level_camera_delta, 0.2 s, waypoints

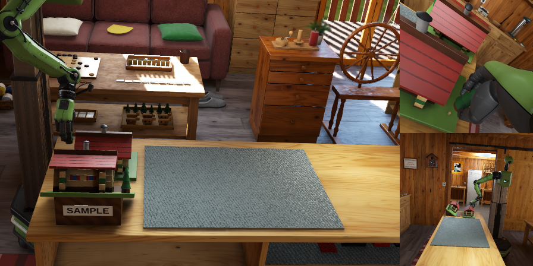R -413 941 1593, 2 100 -6, -3 -6 -100, 23, tips 14 26 124, 24 64 125, 6 64 125, -10 43 55. Base. Camera 1036, 4 49 87, 100 -8 0

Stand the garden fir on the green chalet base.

R500517499502503499485t502512497i498491497m500497499r500500500 B500500500
